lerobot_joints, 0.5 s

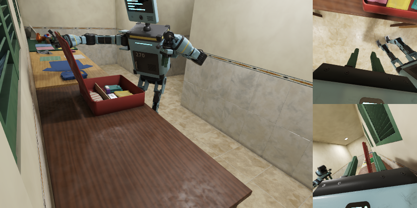R joints 109 60 -90 51 23 61 93, 662 -455 430, 61 72 33, 79 -55 -26, 45. L joints 96 60 -48 119 97 -115 17, 407 306 295, 5 -5 -100, -65 -76 0, 36. Torso joints 457. Base. Camera 1702 766 654, -83 -32 -45, -39 92 6
{"right_j1.pos": 108.6, "right_j2.pos": 60.4, "right_j3.pos": -89.6, "right_j4.pos": 51.4, "right_j5.pos": 22.8, "right_j6.pos": 61.3, "right_j7.pos": 93.3, "right_grip.pos": 41, "left_j1.pos": 95.8, "left_j2.pos": 59.6, "left_j3.pos": -47.6, "left_j4.pos": 118.8, "left_j5.pos": 97.2, "left_j6.pos": -115.4, "left_j7.pos": 17.5, "left_grip.pos": 33, "t1.pos": 456.9, "forward.pos": 0.0, "left.pos": 0.0, "turn_left.pos": 0.0}

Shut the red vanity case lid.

{"right_j1.pos": 108.2, "right_j2.pos": 55.9, "right_j3.pos": -88.5, "right_j4.pos": 51.0, "right_j5.pos": 22.9, "right_j6.pos": 57.6, "right_j7.pos": 91.9, "right_grip.pos": 32, "left_j1.pos": 95.8, "left_j2.pos": 59.6, "left_j3.pos": -47.6, "left_j4.pos": 118.7, "left_j5.pos": 97.2, "left_j6.pos": -115.4, "left_j7.pos": 17.5, "left_grip.pos": 33, "t1.pos": 456.9, "forward.pos": 0.2, "left.pos": 0.0, "turn_left.pos": 0.0}
